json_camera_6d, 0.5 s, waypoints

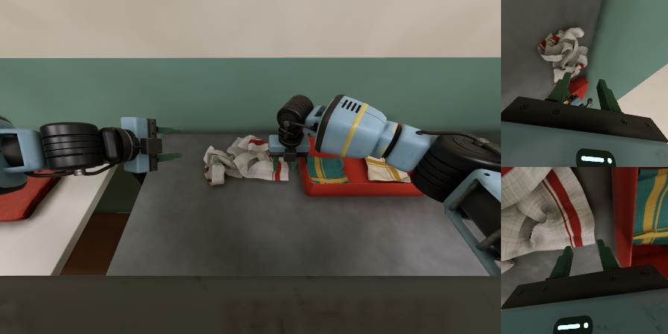R 110 -1 636, 0 62 79, 100 -1 0, 46. L -192 -60 497, 44 -13 89, 5 -98 -17, 50. Base. Head 0 52. Camera 561, 0 -62 -79
{"right": {"position": [0.110, -0.001, 0.636], "rotation": [-0.007, -0.786, 0.618, 1.000, -0.006, 0.003], "gripper": 0.046}, "left": {"position": [-0.192, -0.060, 0.497], "rotation": [-0.895, -0.122, 0.429, 0.051, -0.984, -0.173], "gripper": 0.050}, "base": [0.000, 0.000, 0.000], "head": [0.001, 0.906]}

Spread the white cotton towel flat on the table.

{"right": {"position": [0.108, 0.027, 0.673], "rotation": [-0.008, -0.787, 0.617, 1.000, -0.007, 0.004], "gripper": 0.046}, "left": {"position": [-0.192, -0.060, 0.497], "rotation": [-0.895, -0.122, 0.429, 0.051, -0.984, -0.173], "gripper": 0.050}, "base": [0.000, 0.000, 0.000], "head": [0.002, 0.906]}
